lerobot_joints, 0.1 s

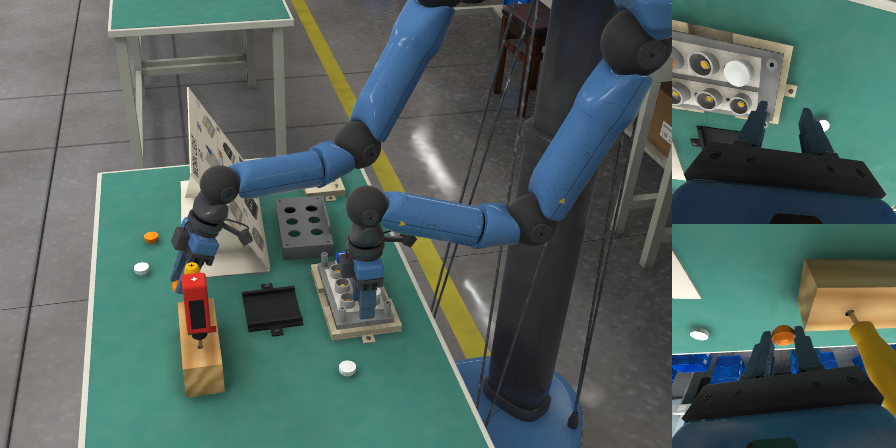R joints 8 26 72 -5 -74 11, 677 -316 94, 40 -13 -90, 32 95 0, 31. L joints -34 15 92 0 -107 4, 446 -35 86, 0 0 -100, 51 86 0, 46. Torso joints 733. Base. Camera 1314 828 1089, -56 -61 -56, -74 67 1
{"right_j1.pos": 7.9, "right_j2.pos": 26.0, "right_j3.pos": 72.4, "right_j4.pos": -4.6, "right_j5.pos": -73.6, "right_j6.pos": 10.8, "right_grip.pos": 33, "left_j1.pos": -34.3, "left_j2.pos": 14.8, "left_j3.pos": 91.6, "left_j4.pos": 0.1, "left_j5.pos": -106.5, "left_j6.pos": 3.8, "left_grip.pos": 49, "t1.pos": 732.8, "forward.pos": 0.0, "left.pos": 0.0, "turn_left.pos": 0.0}

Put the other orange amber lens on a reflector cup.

{"right_j1.pos": 5.0, "right_j2.pos": 18.4, "right_j3.pos": 84.0, "right_j4.pos": -6.6, "right_j5.pos": -78.2, "right_j6.pos": 15.3, "right_grip.pos": 30, "left_j1.pos": -28.9, "left_j2.pos": 18.3, "left_j3.pos": 86.2, "left_j4.pos": -0.1, "left_j5.pos": -104.4, "left_j6.pos": -1.7, "left_grip.pos": 49, "t1.pos": 732.8, "forward.pos": 0.0, "left.pos": 0.0, "turn_left.pos": 0.0}
